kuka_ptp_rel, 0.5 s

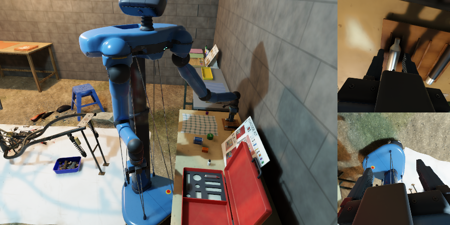R joints 18 -20 127 0 -107 2, 298 -284 94, 0 0 -100, -34 -94 0, 94. L joints 74 30 53 0 -84 -31, 221 725 27, 0 0 -100, 69 -72 0, 42. Torso joints 801. Base. Camera 982 -692 980, -64 58 -51, 66 75 2

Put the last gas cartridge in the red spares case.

R: PTP_REL {A1 -0.06, A2 -0.01, A3 0.02, A4 -0.01, A5 -0.01, A6 0.06}
L: GRIP(12.6)
